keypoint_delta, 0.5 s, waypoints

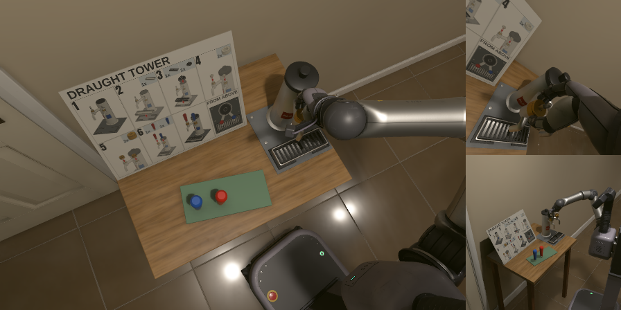R 209 641 314, 0 100 -1, -4 1 100, 32, tips 13 17 104, 20 62 105, 5 63 105, -8 34 51. Base. Camera 1668, 6 95 31, 100 -7 0

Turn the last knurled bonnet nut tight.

R501500499554499535445499467t500496500i500502500m500502500r500500504 B500500500
